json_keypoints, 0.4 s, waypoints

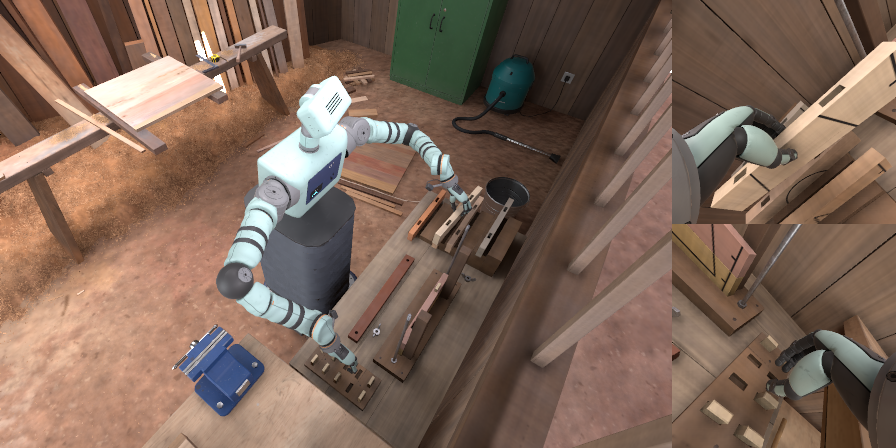R 498 -392 99, 1 0 -100, 100 0 1, 21, tips 12 22 105, 18 56 106, 3 57 105. L 523 304 218, 12 0 -99, -99 1 -12, 17, tips 12 -33 104, 18 -62 105, 4 -64 105. Base. Camera 710 -736 1286, -38 51 -77, 80 60 0
{"right": {"points": [497.3, -391.9, 218.9, 477.2, -391.9, 98.7, 518.6, -391.9, 99.0], "thumb": [12.4, 22.4, 104.7], "index": [18.0, 56.3, 105.6], "middle": [3.4, 56.6, 105.5]}, "left": {"points": [508.6, 303.4, 336.6, 504.6, 303.8, 215.3, 541.7, 303.4, 219.8], "thumb": [11.8, -33.0, 104.3], "index": [17.7, -62.5, 105.4], "middle": [4.1, -63.6, 105.2]}, "base": [0.0, 0.0, 0.000]}

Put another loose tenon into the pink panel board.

{"right": {"points": [489.6, -426.3, 180.3, 469.3, -426.5, 60.2, 511.1, -426.6, 60.4], "thumb": [12.1, 22.6, 104.7], "index": [18.1, 56.3, 105.6], "middle": [4.2, 56.9, 105.5]}, "left": {"points": [508.3, 303.2, 337.4, 511.8, 303.6, 217.0, 534.2, 303.3, 219.7], "thumb": [12.9, -48.9, 97.7], "index": [17.1, -54.7, 103.8], "middle": [4.3, -55.7, 103.0]}}
